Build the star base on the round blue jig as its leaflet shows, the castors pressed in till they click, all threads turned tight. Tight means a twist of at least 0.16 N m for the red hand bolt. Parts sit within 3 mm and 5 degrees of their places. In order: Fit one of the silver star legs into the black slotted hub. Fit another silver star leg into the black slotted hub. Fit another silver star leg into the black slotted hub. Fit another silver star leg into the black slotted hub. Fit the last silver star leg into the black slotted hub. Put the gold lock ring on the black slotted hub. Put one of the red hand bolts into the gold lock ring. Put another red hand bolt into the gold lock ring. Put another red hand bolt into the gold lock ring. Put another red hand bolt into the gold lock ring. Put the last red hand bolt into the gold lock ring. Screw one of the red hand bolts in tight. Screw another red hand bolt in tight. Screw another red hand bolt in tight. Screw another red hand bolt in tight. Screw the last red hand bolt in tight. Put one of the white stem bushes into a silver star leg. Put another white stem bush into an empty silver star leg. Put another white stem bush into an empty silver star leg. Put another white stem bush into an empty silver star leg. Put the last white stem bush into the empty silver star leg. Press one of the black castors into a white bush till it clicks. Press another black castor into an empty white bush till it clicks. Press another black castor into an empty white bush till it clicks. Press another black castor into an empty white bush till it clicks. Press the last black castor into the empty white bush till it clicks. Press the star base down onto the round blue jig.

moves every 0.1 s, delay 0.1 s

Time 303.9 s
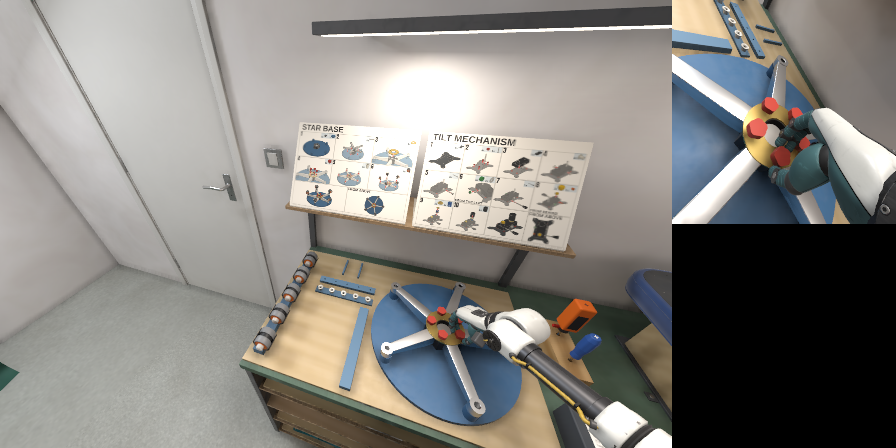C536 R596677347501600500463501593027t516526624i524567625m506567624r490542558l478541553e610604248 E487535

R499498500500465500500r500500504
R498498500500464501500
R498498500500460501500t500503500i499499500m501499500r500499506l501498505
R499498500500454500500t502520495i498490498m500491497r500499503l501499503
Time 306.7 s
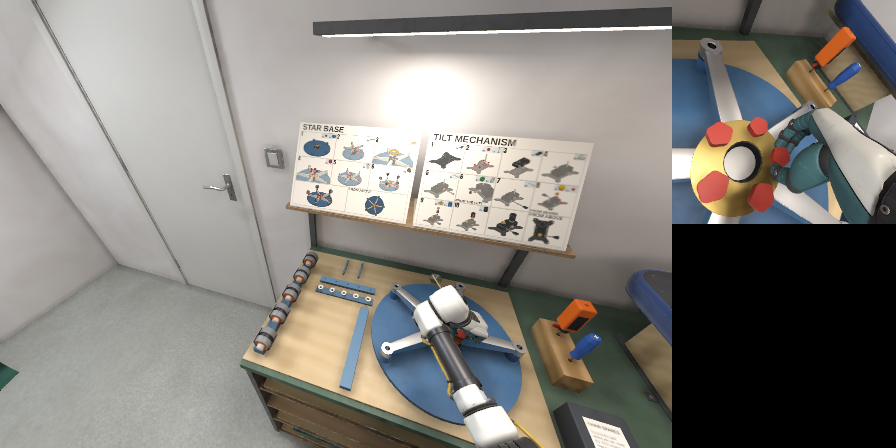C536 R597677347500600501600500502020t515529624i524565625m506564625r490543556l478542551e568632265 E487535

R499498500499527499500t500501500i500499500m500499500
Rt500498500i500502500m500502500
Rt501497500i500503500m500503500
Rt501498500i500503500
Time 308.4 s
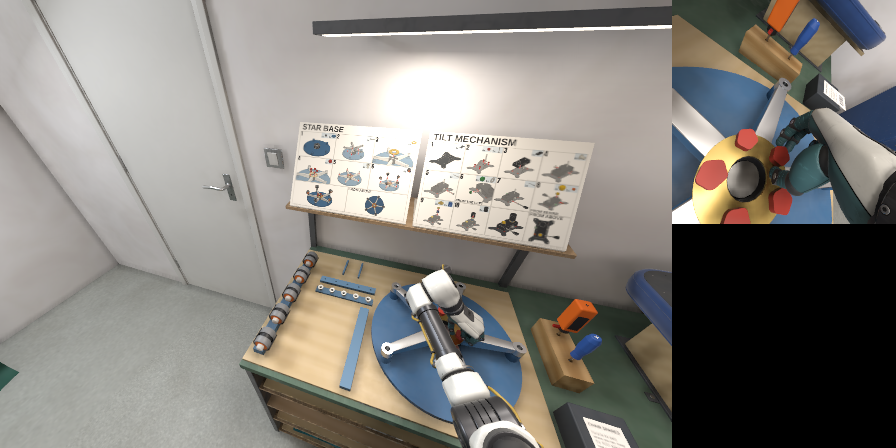C536 R596676347500600500593500464028t515525624i523569625m506568625r490540566l479540559e563629276 E487535

R499498498501449500500
R500498498501446500500
R500498498500446500500
R499498500500446500500
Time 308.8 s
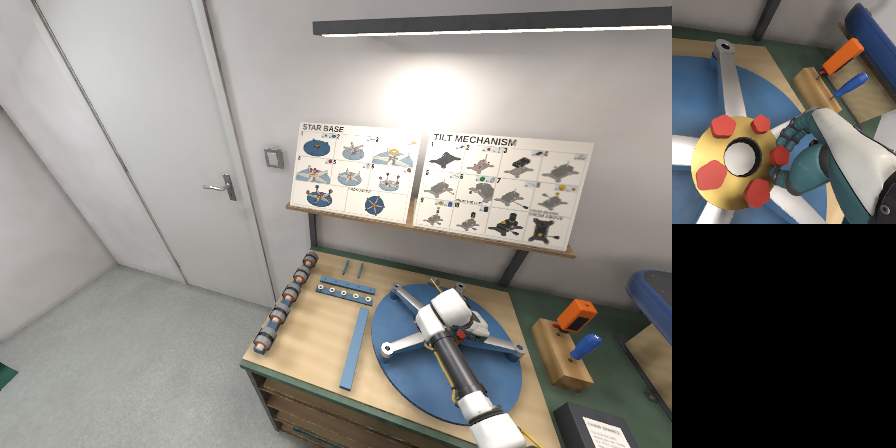C536 R597677347500600500595500532028t515525624i523569625m506568625r490541566l478539560e571633260 E487535

R499498500501446500500
R499498500501446501500
R499498500500447501500
R499498500500448501500
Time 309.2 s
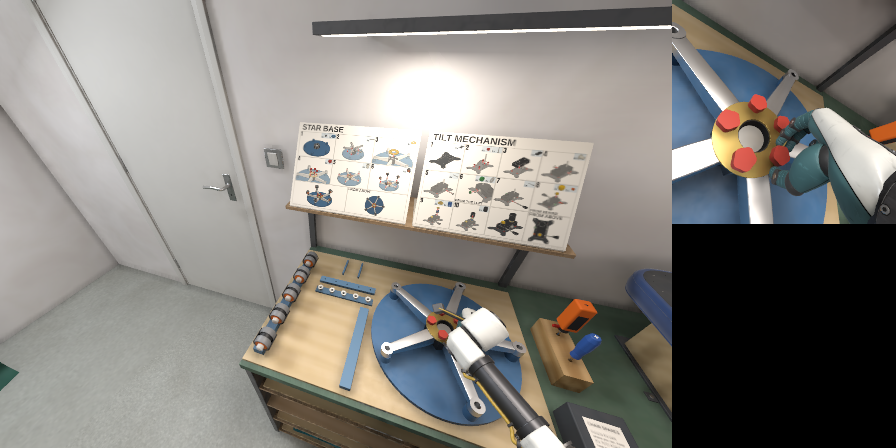C536 R596677347501600499547500588028t515525624i523569625m506568625r490541566l478539560e591624245 E487535

R499498500501454501500
R500498501501461501500
R500498501500466500500
R500498501500467500500
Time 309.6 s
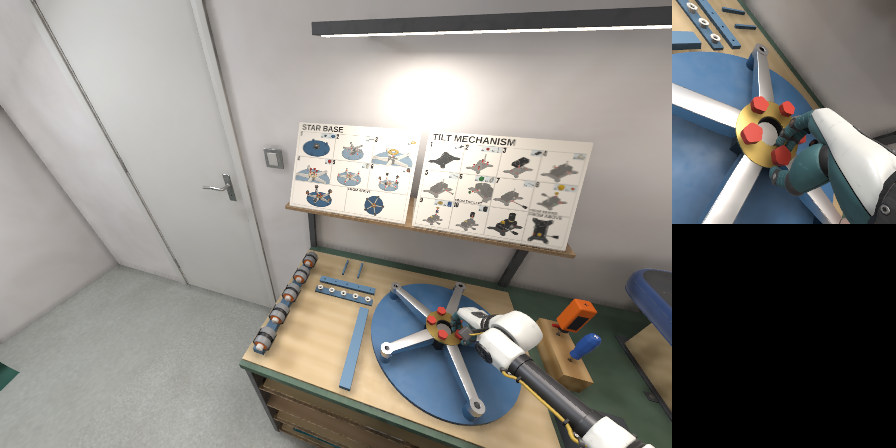C536 R596677347500600500486500599029t515525624i523569625m506569625r490541566l478539560e606609245 E487535

R500498500500468500500
R500498500500467500500
R499498500500467500500
R498498500500464501500
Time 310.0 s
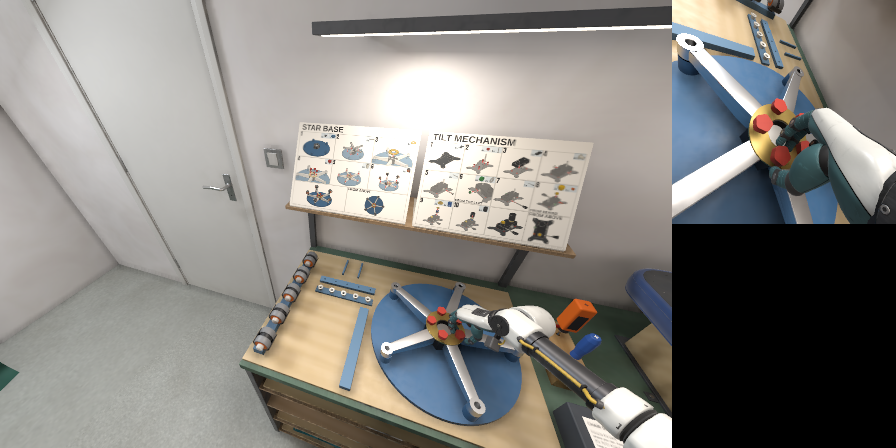C536 R597677347501600500444501583028t515525624i523569625m506569625r490541566l478539560e611602251 E487535

R498498500500461501500
R498498500500457500500t500503500i500498500m500499500
R499498500500452499500t502521494i499490498m500490497r500500498l501501498
R497498500500457500500t505540482i498479493m499480492r500500497l501500497
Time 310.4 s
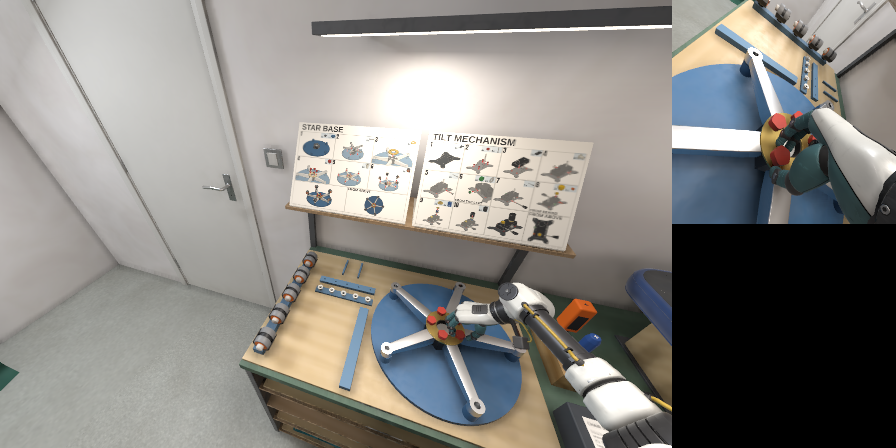C536 R597677347500600500408500540025t515527624i523568625m506568625r490541566l479539560e605606263 E487535

R496498500499475500500t506545474i497475490m499477489r500500497l501500497
R497498499499502500500t504539480i497480492m499482491r500500497l501500497
R498498499500529499500t503535483i497483494m499485493r500500497
R498498498500544499500t502531486i498486495m499487494r500500497l500500498
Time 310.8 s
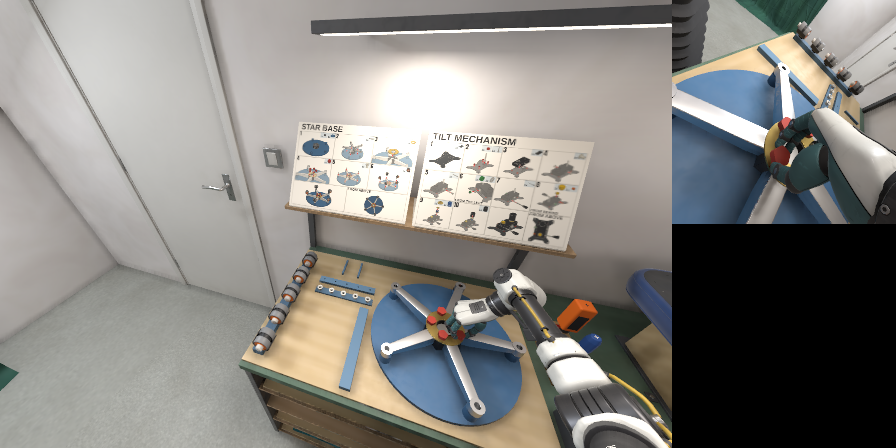C536 R597677346500600500402500519018t517531623i523565625m506564624r490540562l479539556e597609273 E487535

R498498499501546500500t501524490i499489496m501490496r500500497l500500498
R498498500501542500500t500518493i499492497m501493497l500500498
R498498500501538500500t500512496i499495498m500495498r500501497l500501498
R497498500501535500500t500510497i499496499m500496498l500501498
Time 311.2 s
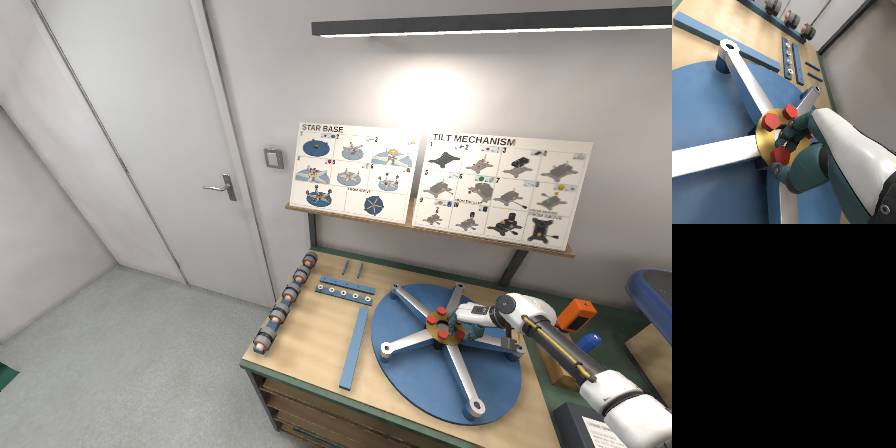C536 R596677347501600499431501572019t515531623i524565625m506565624r490540559l479539553e608604257 E487535

R498498500501534500500t501513496i499494499m500494498
R498498500500533500500t502521492i498490497m500491496r499501499l500501499
R498498501500534500500t503525491i498489497m500489496
R498498501501534500500t503526490i498488496m500488495r500501499l500501499
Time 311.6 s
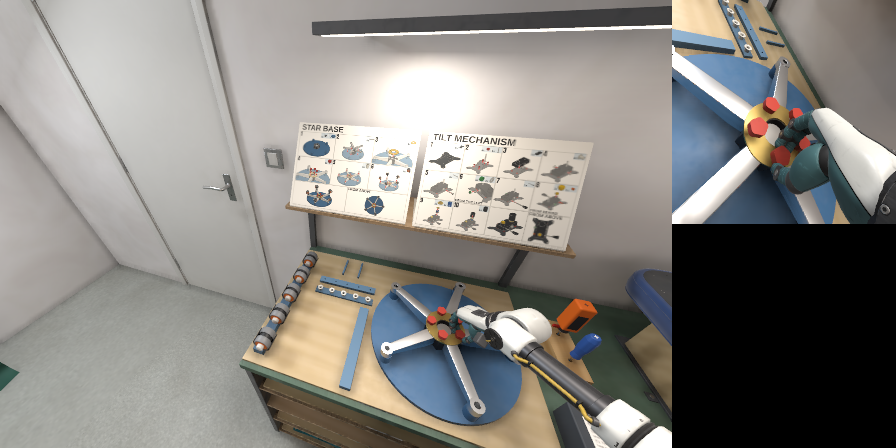C536 R596677347500600499472501596019t515531623i524565625m506565624r490542557l478541552e610604248 E487535

R498498501501535500500t504528489i498487496m500487495r500501499
R499498501500541500500t504529489i498486496m499486495
R499498501500548500500t503525490i498488496m499487495r500501499
R499498501500553499500t503523492i497489497m499488496
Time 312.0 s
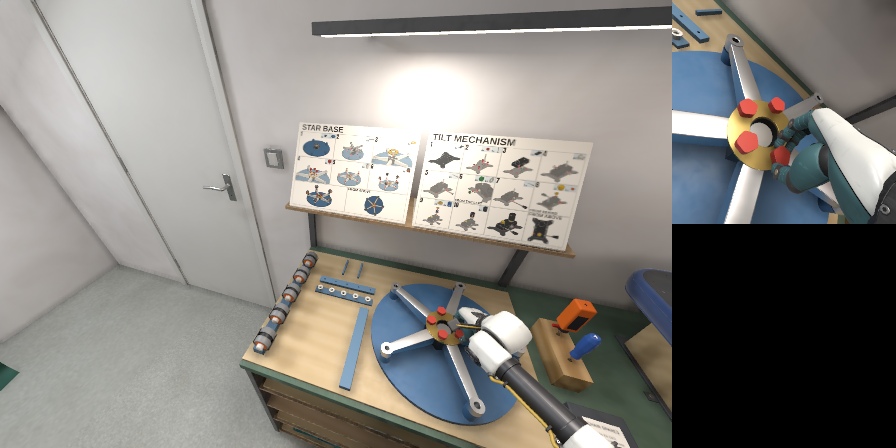C536 R596677347499600500525500597018t515531624i525564625m506565625r490542556l478542551e602615244 E487535

R500498501500554499500t503519494i498491498m500491497
R500498500499555500500t502516495i498492498m500492497
R500498500499555500500t502513496i499494498m500494498
R500499500499555499500t501510497i499496498m500496498
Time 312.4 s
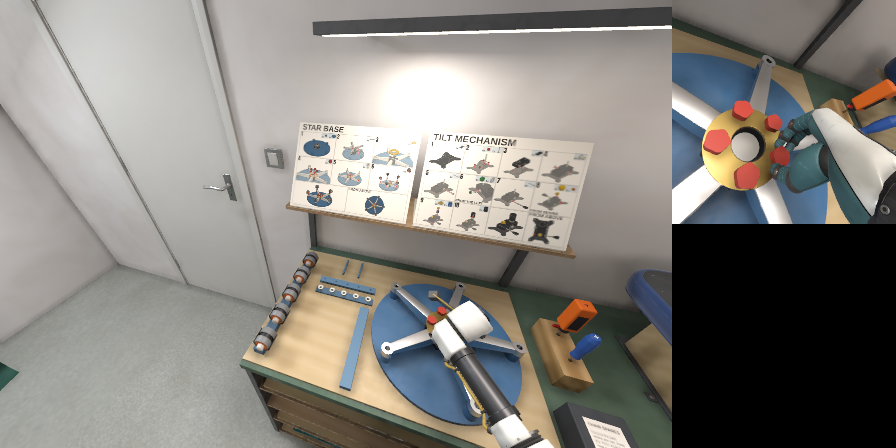C536 R597676347499600501585501553019t515530624i524565625m506565625r490543556l478542551e582630250 E487535

R500498499499554499500t501508498i499497499m500497499
R499498499499554500500t501510498i499496499
R499498499499551500500t501509498i499496499
R499498499499533499500t500503499i500499499m500499499
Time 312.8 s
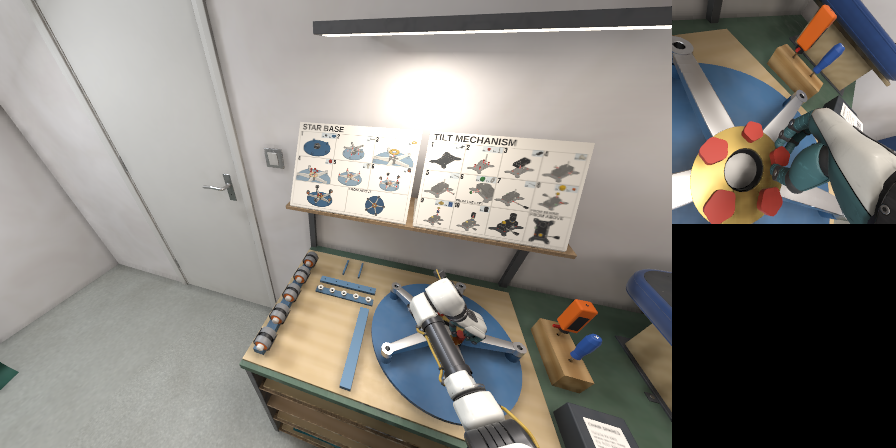C536 R597676347499600500598501480020t516530624i524565625m506565625r490543556l478542551e567632268 E487535

R499498498500509499500t500499500i500501500m500501500
R499498498500480500500t500497500i500503500m500503500
R499498498500459500500m500502500
R500498498500448500500
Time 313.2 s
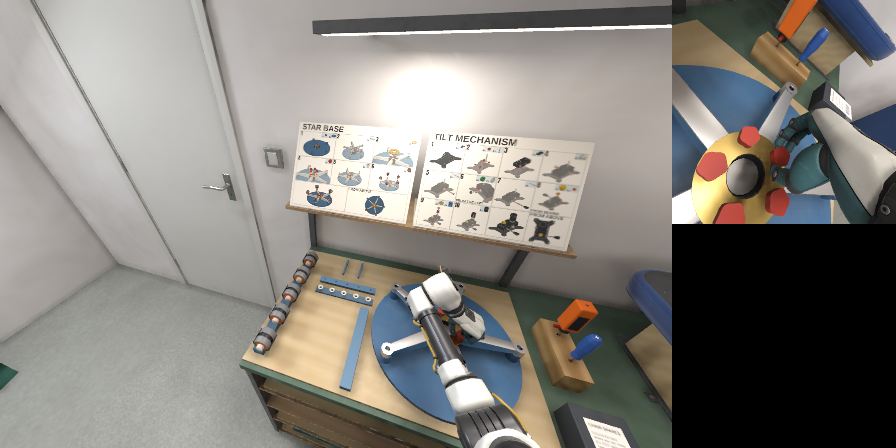C536 R596676346500600500598500480025t515527624i524567625m506567625r490543556l478542551e564630273 E487535

R500498499501446500500t500499500i500499500r500499501l500499501
R499498499501446500500t500499500i500499500r500498504l500499503
R499498499501446500500i500501500m500501500r500499503
R499499500500446500500t500499500r500499507l501499506
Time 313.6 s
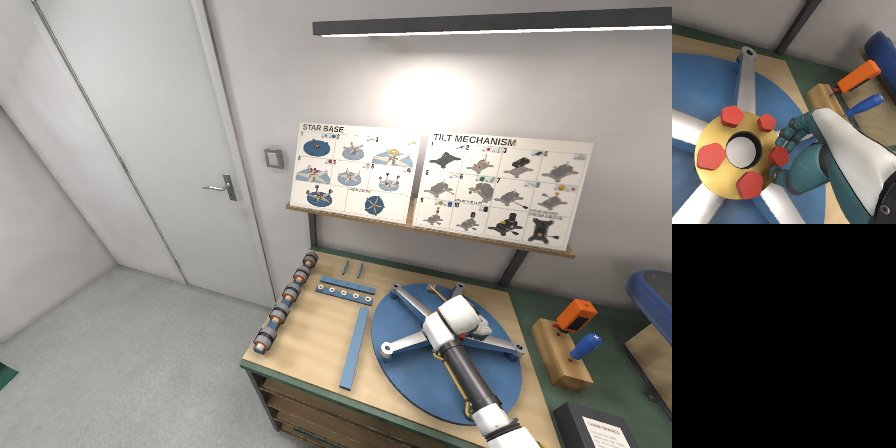C536 R597676347501600500585500552026t515526624i524567625m506568625r490541558l478541553e576632255 E487535

R499499500500446501500t500499500r500499505
R498498500500446501500r500499504
R498497500501448501500r500500502l500500502
R499497501501455501500r500500502
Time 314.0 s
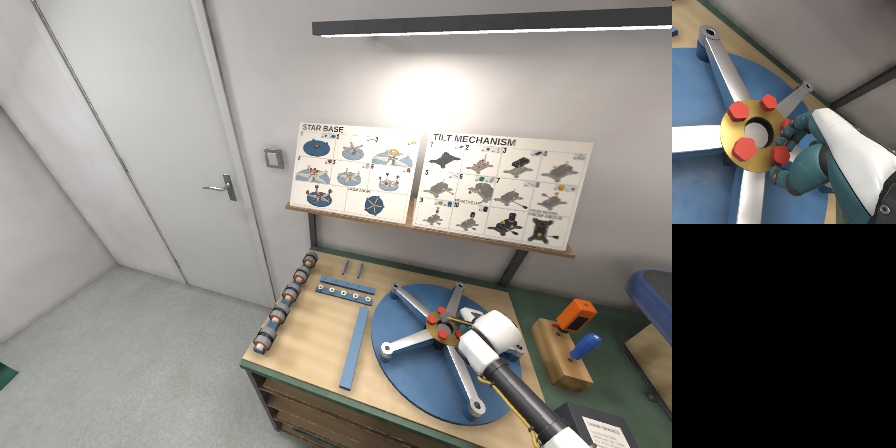C536 R596677347501600499526500597029t515525624i524569625m506569625r490540564l479540558e597619244 E487535

R500498501501462501500
R500498500500466501500
R499498500500467500500
R500498501500468500500
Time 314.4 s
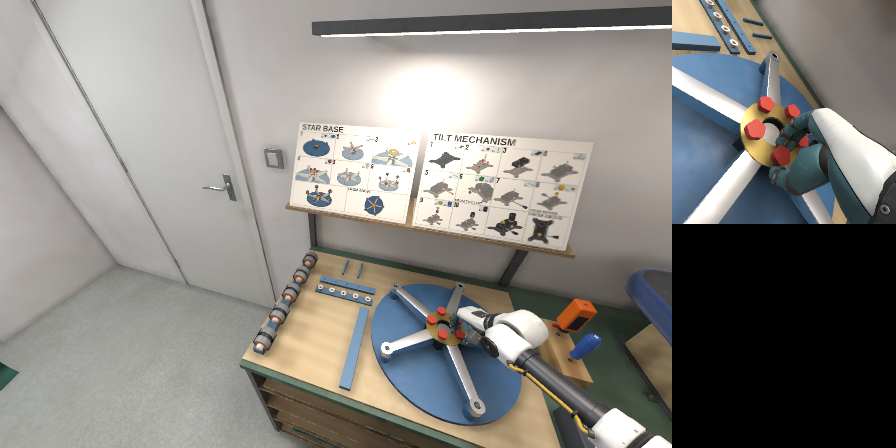C536 R596676346500600500473500596029t515525624i524569625m506569625r490540566l478540559e609606246 E487535

R500498501500468500500
R499498500500466500500
R498498500500463500500l500499501
R498498500500460500500
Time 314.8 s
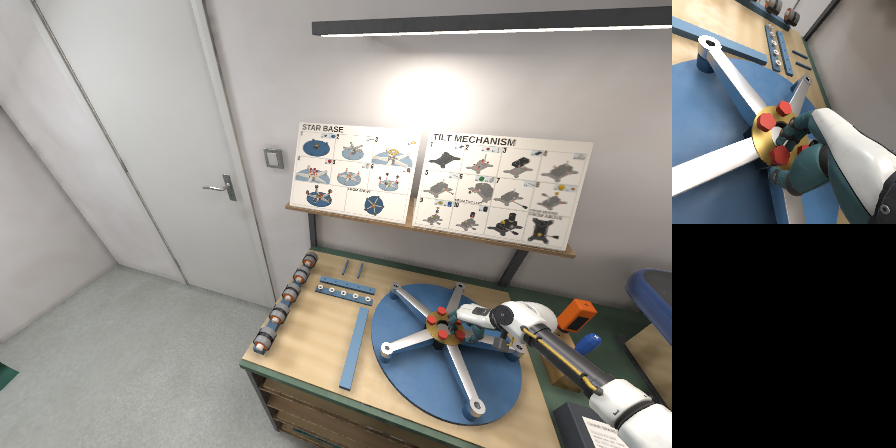C536 R597677347501600500432501574029t515525624i524569625m506569625r490540566l478540559e610602254 E487535

R498498501500456500500t500504500i500496500m500496500
R498498500500451500500
R497498500500460500500i500499500m500496500
R497498499499480500500t501512497i499495499m500495498r500500499l501501499
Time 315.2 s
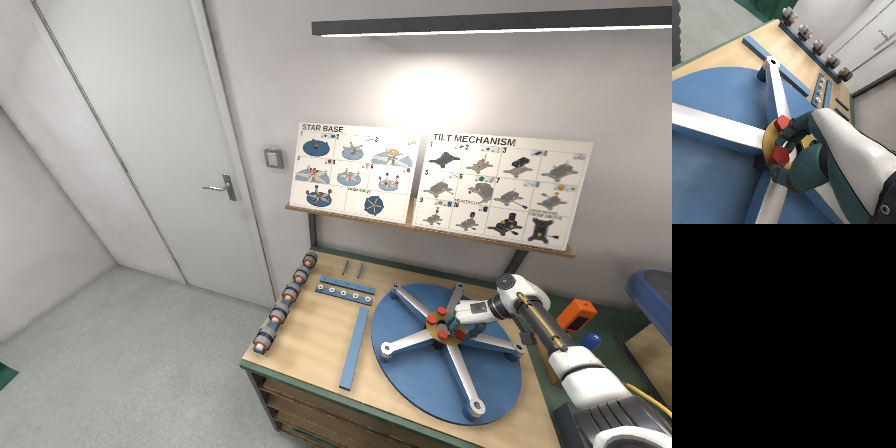C536 R597676347500600501402500520023t515528624i524566625m506566625r490540566l478539560e601608269 E487535

R499499499499508499500t502527490i498488496m500489495r500500497l501500497
R500499498500534499500t503537483i497484494m500486493l501500497
R499498498500545500500t503533485i498486495m500488494r500500497l501500497
R499498498500544500500t503533486i498485495m499485494r500500497l501501497
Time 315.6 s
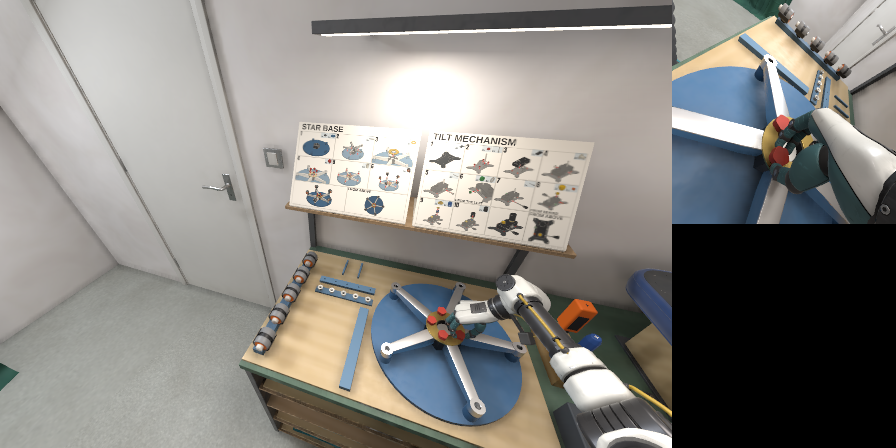C536 R597676347501600500408501539019t515531623i524564624m506564624r490540563l479539557e601608268 E487535

R498498499500541500500t505528489i498486496m499486495r500500497
R498498500500538499500t505525491i498488497m499488496r500500497l500500498
R498498500501535500500t505521493i498491497m500490496r500500497l500500498
R498499500501534500500t504515496i498493498m501493498l500500498
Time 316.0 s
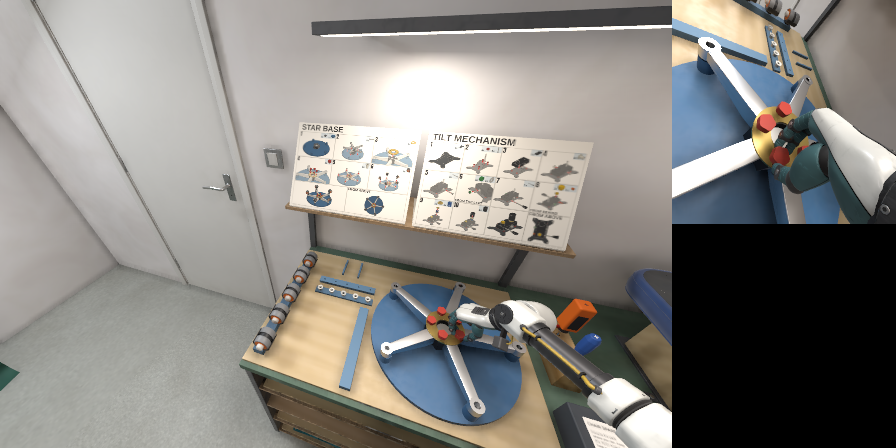C536 R596676347500600499442501582018t514530624i524564625m505564624r491540559l479540554e610603254 E487535

R498499500501533500500t503510497i498496499m501496499r499501498l500501498
R498498500500534500500t503508498i499497499m500498499
R498498500500534499500t503507498i499498499m500498499
R498499500500537499500t503509498i499496499m500496499r500501499l500501499
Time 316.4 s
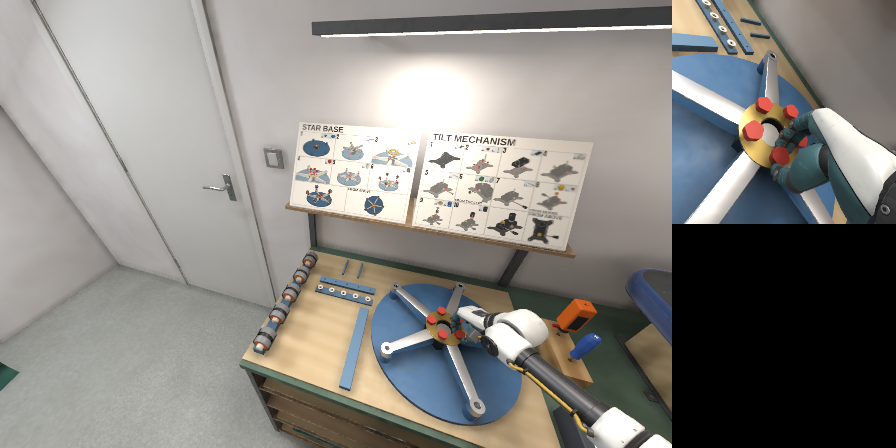C536 R596676347499600499485500599020t514530624i524565625m506565625r490541557l479541552e608606246 E487535

R498499500501543499500t503514496i499493498m500493498r500502499
R498498500501549499500t504521493i498489497m500490496
R499498501500553499500
R499498501500555500500t503519494i498490497
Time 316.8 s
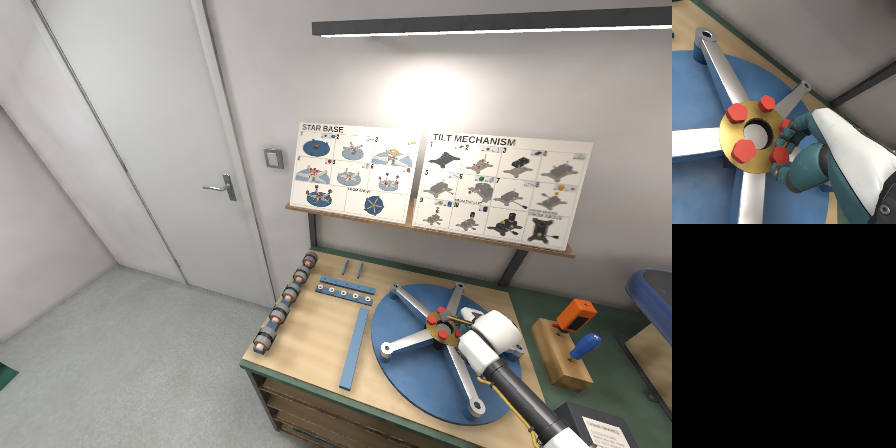C536 R596676347500600500545500589019t515531624i524565625m506565625r490542556l478541551e597619244 E487535

R499498501500555499500t503518494m500492497
R499498500500555499500t503517495i499491498
R499498500499555499500t502516495i499492498m500494498
R500498500499555499500t502515496
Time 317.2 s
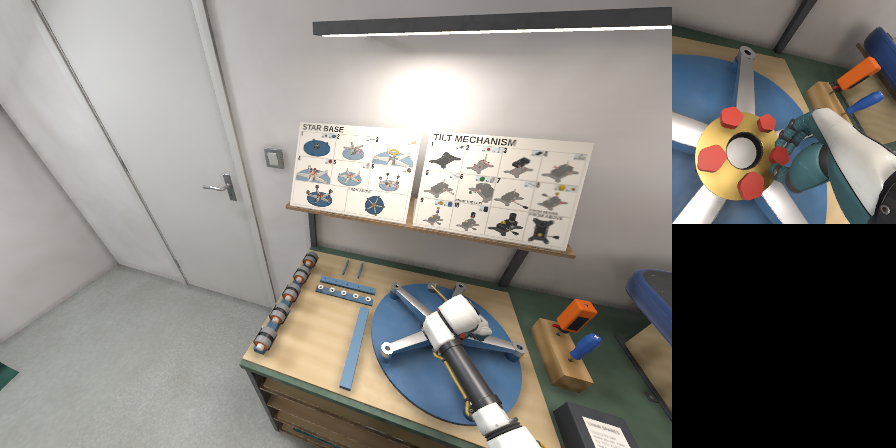C536 R597676347499600501594501533019t516530624i524565625m506564625r490543556l478541551e576632255 E487535

R500498500499555499500t502514496i498493498m500495498
R499498500500548499500t502509498i499496499m500496499
R499498499500529499500t501503500i500499500m500499500
R499498499t501499500i500502500m500501500
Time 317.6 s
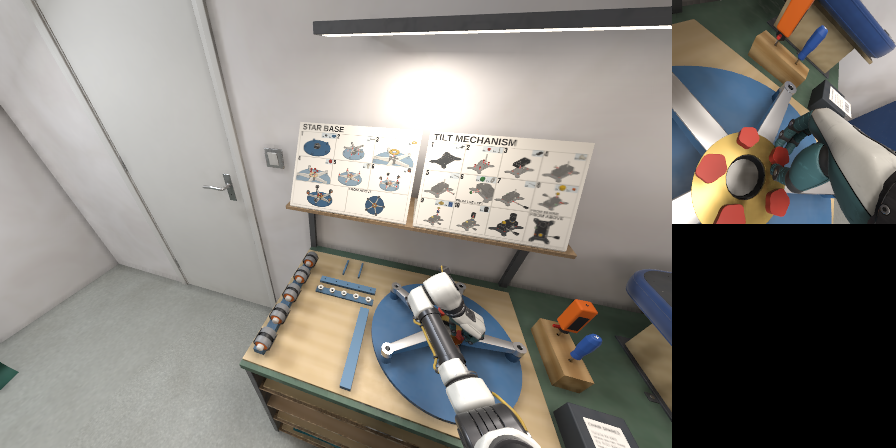C536 R597676347500600501593500464020t515529624i524565625m506564625r490543556l478541551e564630273 E487535

Rt501497500i500504500m500503500
hold
Rm500502500
Rt500499500r500499502l500499501
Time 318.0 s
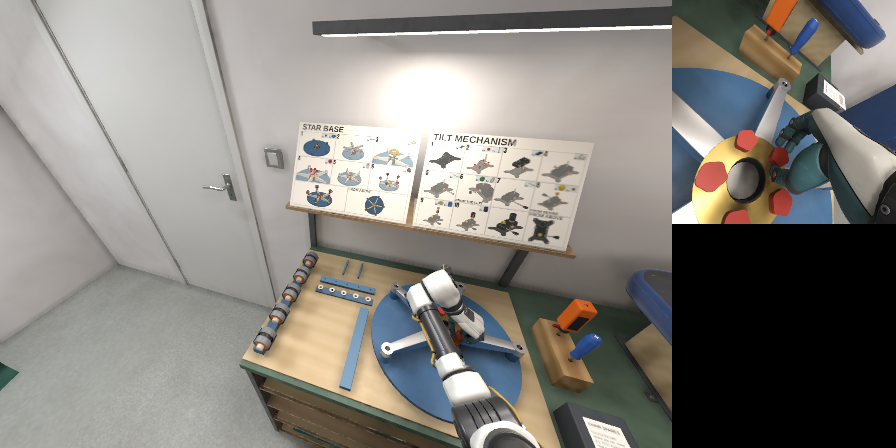C536 R597676347500600500592500461027t516526624i524569625m506567625r490543556l478541551e563629276 E487535

R499498500500499500500m500501500r500497503l501497503
R499498499500485500500t499499500r500498506l500498505
R500499499500465500500r500499504
R500499498500450500500l500500502
R500497498500446500500r500500502l501499502
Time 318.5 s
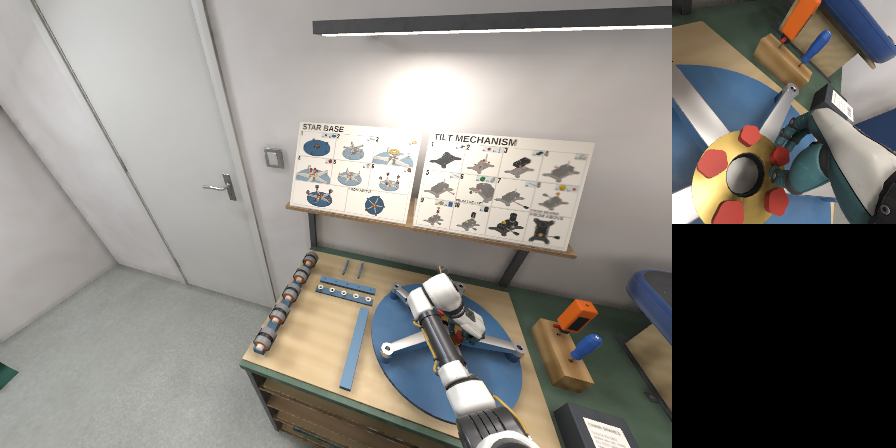C536 R597677347500600500598500482028t515526624i524569625m506568625r490540562l478539556e565631270 E487535

R499497498500446500500r500500502l501499502
R500498499501445500500r500500502l501500502
R499499500501446500500r500500502
R499498500501446500500r500500502l500501501
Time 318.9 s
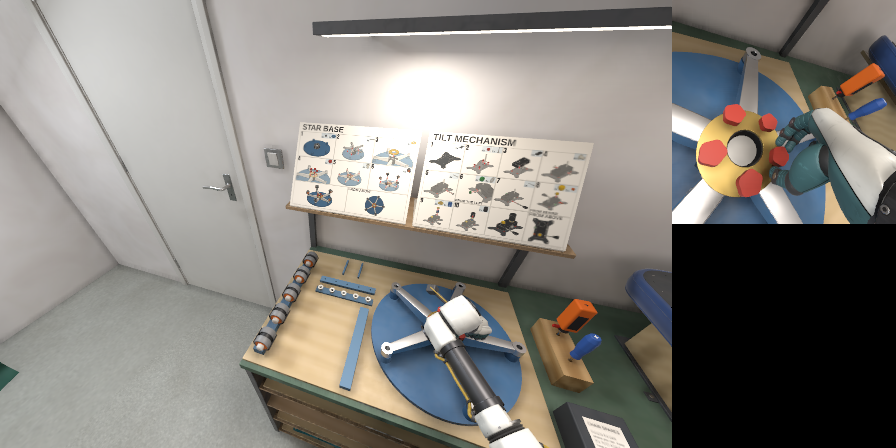C536 R597676347500600499583500556028t515525624i524569625m506568625r490540564l479538558e580631252 E487535

R499498500500447501500
R499498499500448501500l500500501
R499498500501453501500
R500498501501461501500
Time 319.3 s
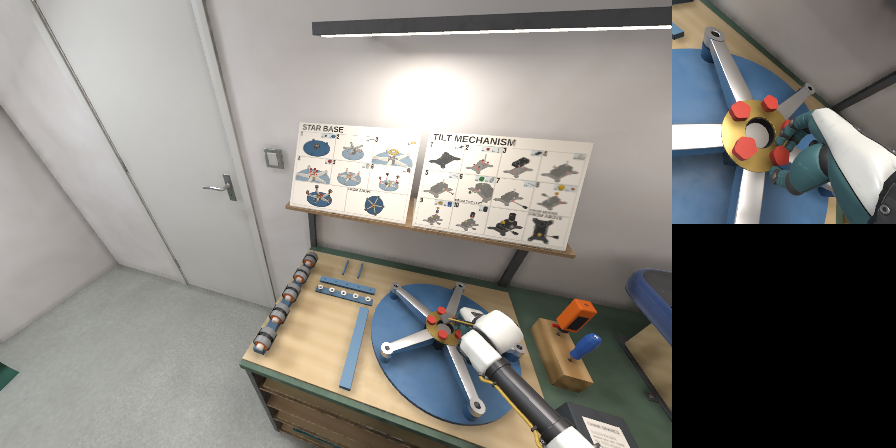C536 R596677347501600499523501597028t515525624i524569625m506568625r490540566l479539559e600616244 E487535

R500498501500466501500m501500500
R500498500500467500500
R500498500500468500500
R500498500500467500500
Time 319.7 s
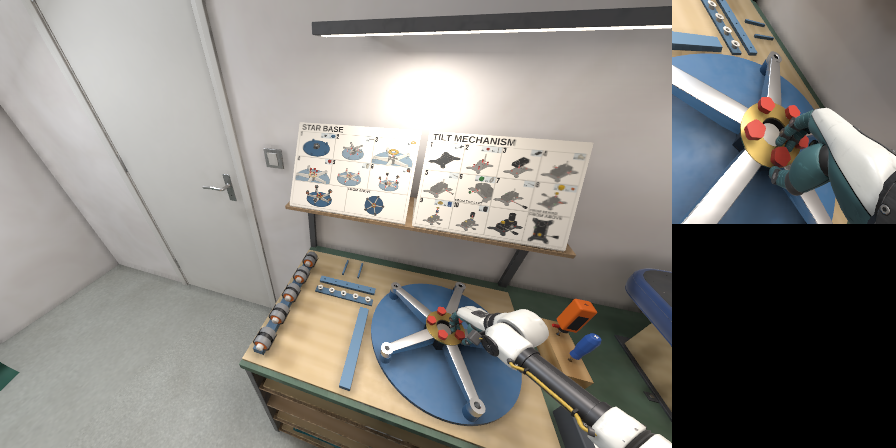C536 R596677347500600500471500596028t515525624i524569625m507569625r490540566l479539559e609605247 E487535

R499498500500467500500
R499498500500465500500
R498498500500463500500
R498498500500459500500t500504500i500495500m500495500
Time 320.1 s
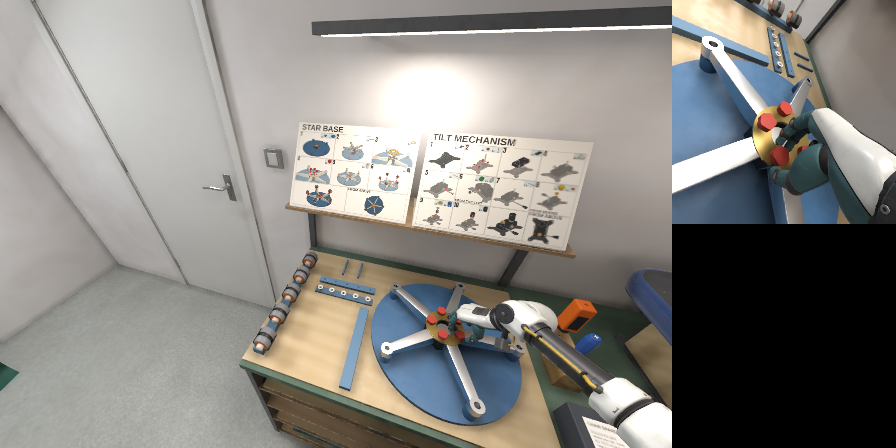C536 R597677347501600500431501572028t515525624i524569625m507569625r490540566l479539559e609603255 E487535

R498498501500454500500
R498498500500455500500t500502500i499500500m499500500
R497498499499471500500t501512496i499495498m499496497r500500498l500501499
R498499498499495500500t502522492i498491497m499492496r500500497l501500497
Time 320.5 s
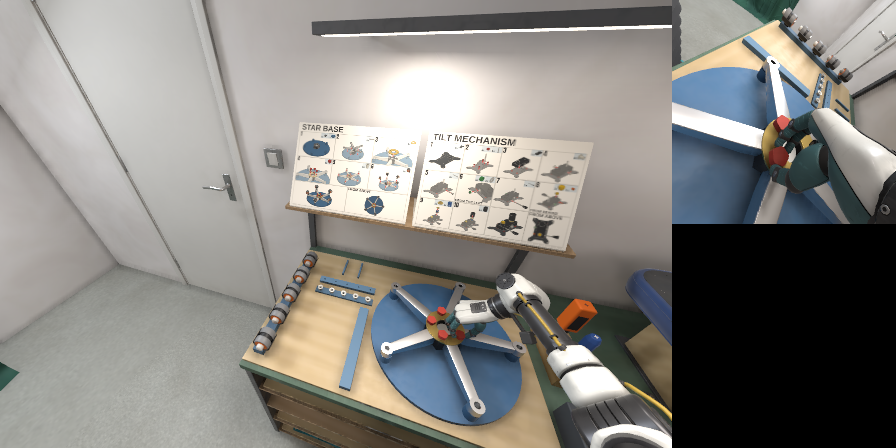C536 R597676347500600501402500521023t515528625i524566626m506566625r490540566l479539559e599609271 E487535

R499499498500524499500t502529489i498488496m500489495r500500497l501501497
R499498498500543499500t503535484i498485495m500486494r500500497
R498498498500547500500t504535484i498483494r500500497l501500498
R498498499500542500500t505533485i498484495r500500497l500500498
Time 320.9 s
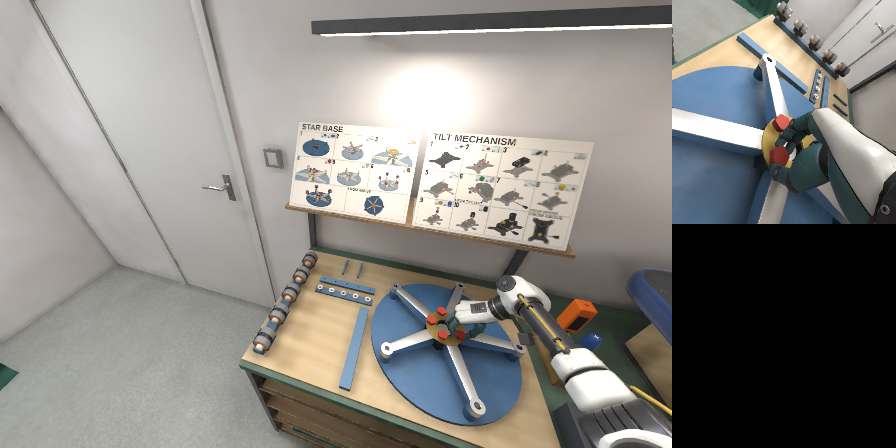C536 R597677347501600500409501541019t515530623i523565625m506564624r490540562l479540556e603607265 E487535

R498498499500538500500t506530487i498487495m499487494r500500497l500500498
R498498499501536500500t505526490i498489496m499489496r500501497l500500498
R498498500501534500500t505521492i498492497m500492497l500501498
R497498500500533500500t505518494i498492498m501493498r500501498l500501498
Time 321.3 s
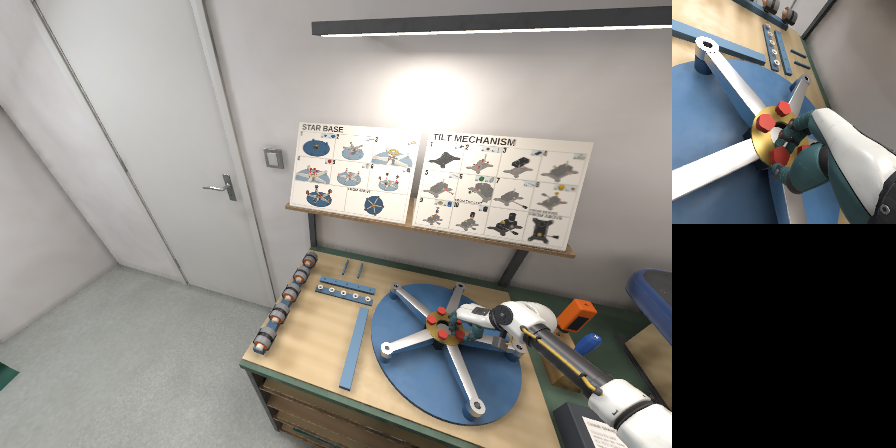C536 R597677347500600499444500583019t514531623i524565624m505564624r490540559l479540554e610602252 E487535

R497498500500534500500t505516495i498493498m501494498
R497498500501535499500m500494498r499501499l500501499
R497498500501536499500t504515495l500501499
R498498501500541500500t504518494i498492497m500493497r500501499
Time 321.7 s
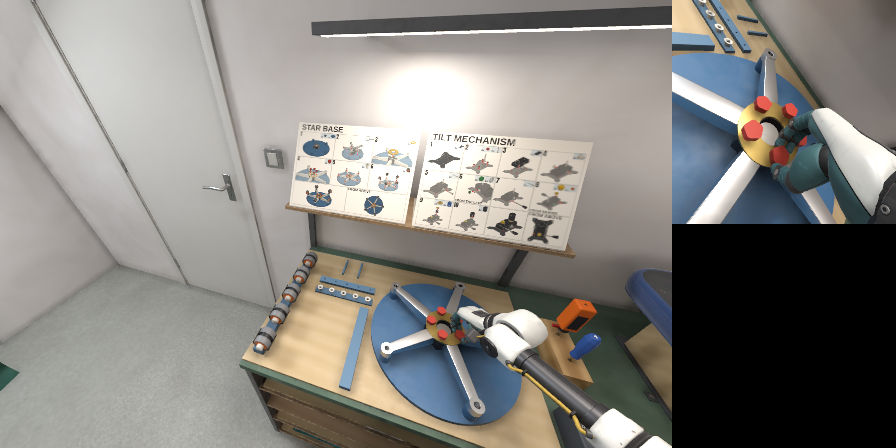C536 R596677347500600500488500599020t515530624i524565625m506565624r490541557l478541552e607608245 E487535

R498498501500548500500t504520493i498490497m500492497r500502499
R498498501500552499500t504523491i498489496m500491496
R498498501500554499500t504525490i498488496m500490496
R499498501500555499500t504526490
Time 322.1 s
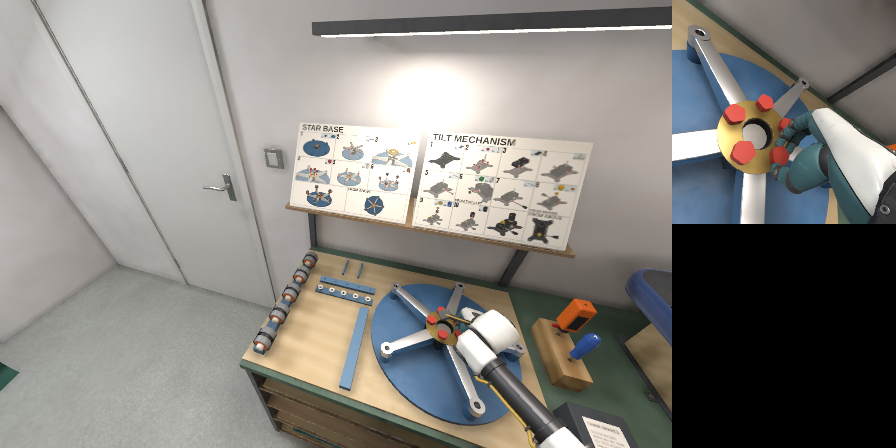C536 R597677347499600500549500587019t516530623i524565624m506564624r490543556l478542551e593622245 E487535

R499498501500554499500
R499497501500554499500t504525490
R500497501500555500500
R500498501500554500500t504524491i498489497
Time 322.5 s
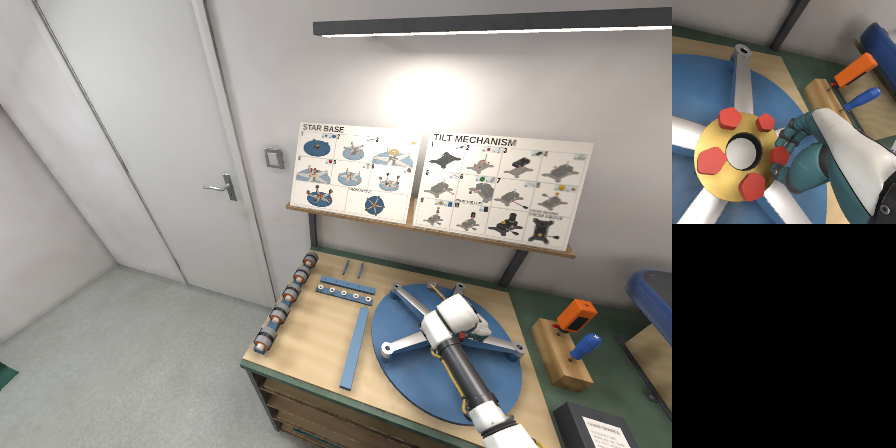C536 R597677347500600500596500529019t515530624i524565624m506564624r490543556l478542551e573632258 E487535

R500497501499553500500t504519493i498491497m500493497
R500497500499535499500t502508498i499497499m500497499
R500497500500512499500t500499500i500501500m500501500
R500497499500484499500t501498500i500503500m500502500
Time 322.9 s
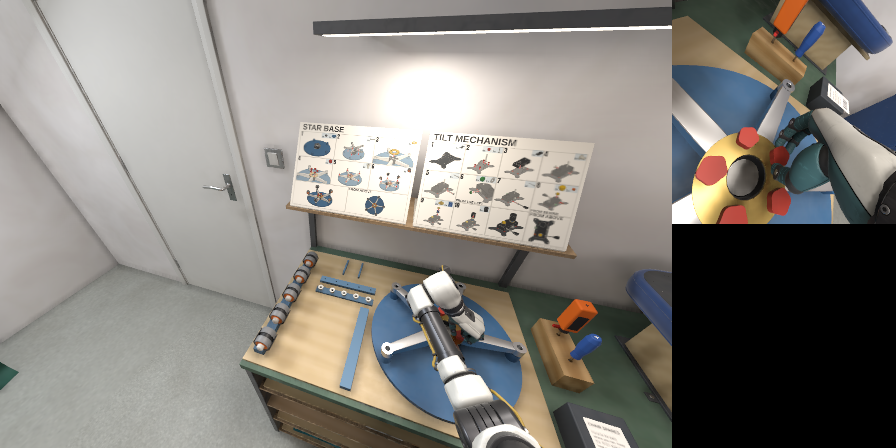C536 R597677347500600500593500464020t515530624i524565624m506564624r490543556l478542551e564629275 E487535

R500498499500461500500i500502500m500502500
R500498498500449500500
R500498498500446500500i500498500
R500498498501445500500t499500500m500499500
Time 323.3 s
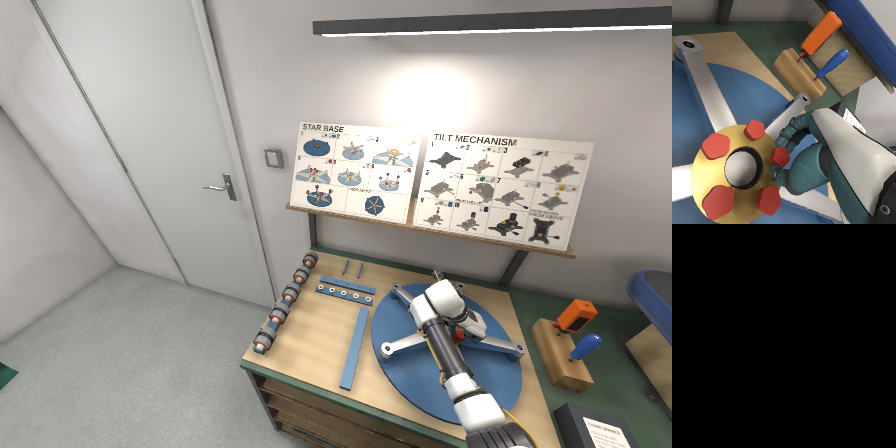C536 R597677347500600500600500505025t516528624i524568624m505567624r490543556l478542551e568632265 E487535

R500498499501445500500
R500498498500445500500
R499498499500446500500
R499498499501447500500
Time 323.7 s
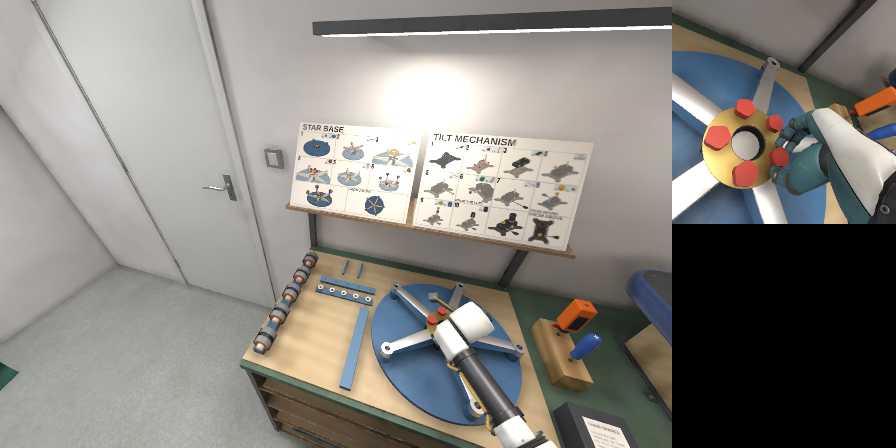C536 R597676347500600499569500573024t515527624i524566624m505566624r490543556l478542551e586627248 E487535

R499498500501448501500i500499500
R499498500500454501500
R499498500500462500500
R499499499500466500500i500498500
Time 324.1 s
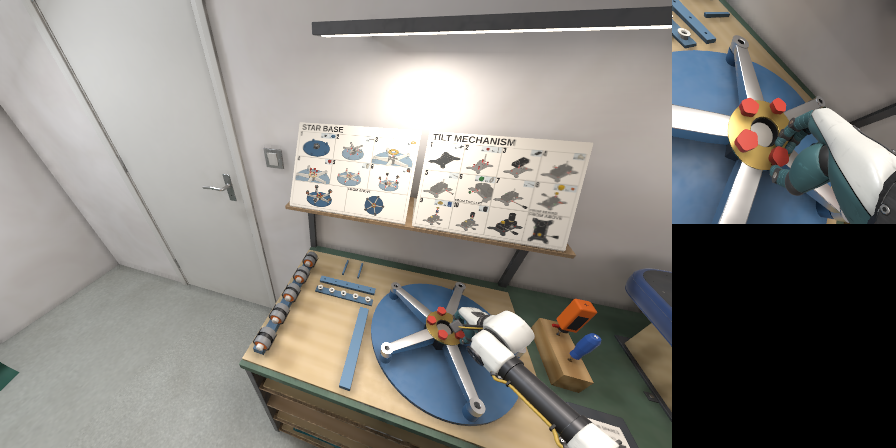C536 R596676347500600500504500600024t515527624i524566625m505566624r490543556l478542551e604612244 E487535

R500499499500467500500i500498499
R501498500500467500500
R500498500500468500500
R499498500500467500500
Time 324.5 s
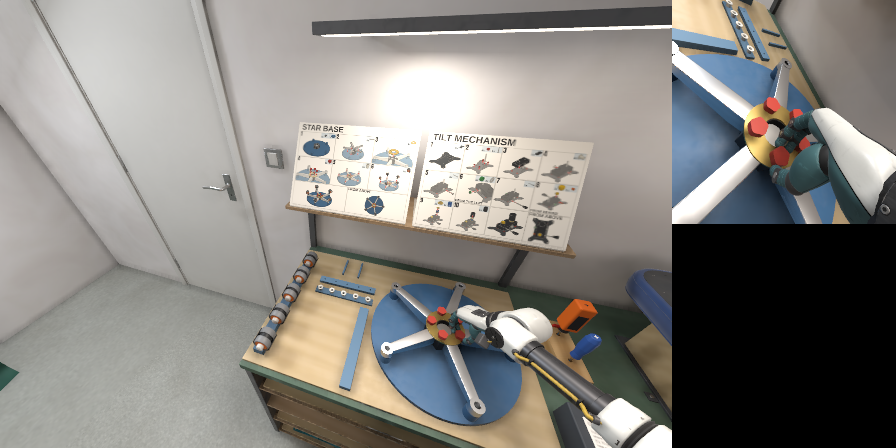C536 R597677347501600500458500591024t515527624i524566624m505566624r490543556l478542551e610603249 E487535

R499498499500464500500
R499498499499462501500
R499498500499458500500t501506499i499499500m501499500r500497510l501497508
R499498500500453500500t503529490i497488497m500488496r500497508l501498507
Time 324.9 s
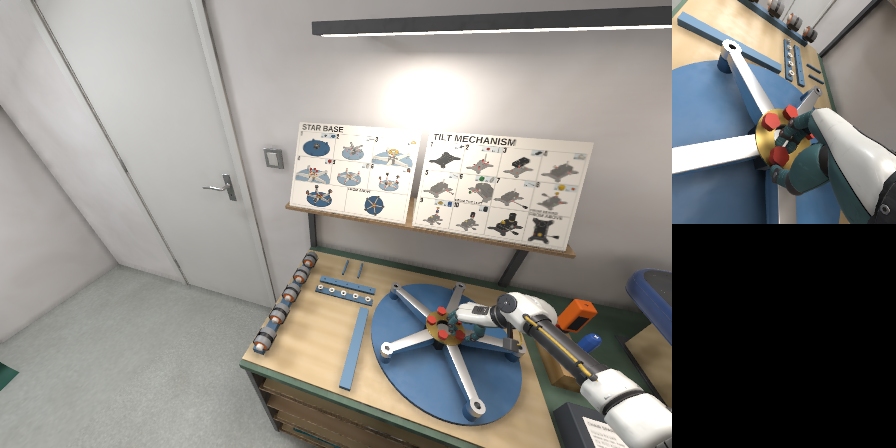C536 R597677347501600500420500560024t515527624i525567624m505566624r490543556l478542551e607604259 E487535

R498498499500457500500t506545475i496477492m499478490r500499503l500500503
R496498499500476500500t507548469i496473489m499475487r500500497l501501498
R497498499500502500500t506546472m501477488
R498498499500529499500t504542477i500476491m502481491r500500497l501501498
